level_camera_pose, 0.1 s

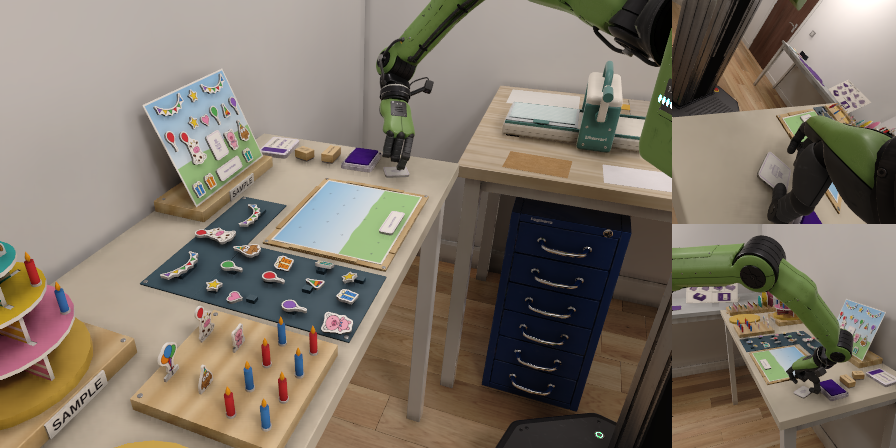R 125 509 1108, -15 98 -10, 10 -9 -99, 30, tips 16 16 108, 16 79 109, 6 43 74, -10 40 66. Base. Camera 522, 0 51 86, 100 1 0
R531627527485598490510491401030t500500500i500500500m500500500r500500500 B500500500

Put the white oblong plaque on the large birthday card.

R531629527484598492509494401031t500498500i500501500m500500499r500500499
